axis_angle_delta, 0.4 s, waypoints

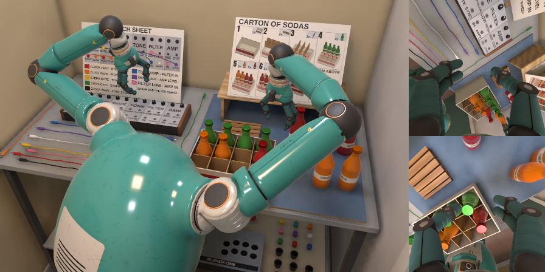R 507 -87 223, 8 -1 -100, 0 -100 1, 57, tips 0 -37 145, 12 37 147, -12 37 147. L 293 353 277, 28 -2 -96, 96 -4 28, 49, tips 0 34 145, 12 -32 147, -12 -33 146. Base. Camera -357 -602 955, 55 54 -63, 69 -72 -2

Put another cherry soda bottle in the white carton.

right position: 15.9 1.1 -1.9; rotation: 0.91 -0.42 -0.04 1.5; gripper: 5.8; thumb: 0.0 0.0 0.0; index: 0.0 0.1 0.0; middle: 0.0 -0.1 -0.1
left position: 0.0 0.0 0.0; gripper: 4.9; thumb: 0.0 0.0 0.0; index: 0.0 0.0 0.0; middle: 0.0 0.0 0.0
base: 0.0 0.0 0.0
